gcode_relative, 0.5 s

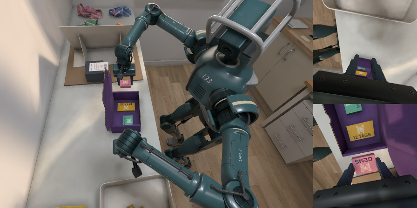R 463 -135 129, 0 0 -100, 100 2 0, 58. L 442 268 182, -1 -26 -97, 100 -1 -1, 34. Base. Camera 432 497 815, -15 -57 -81, -99 12 10

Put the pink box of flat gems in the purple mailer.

T1 G91 G1 X0.3 Y76.5 Z-12.7 A0.1 B0.0 C-0.8 S48.1
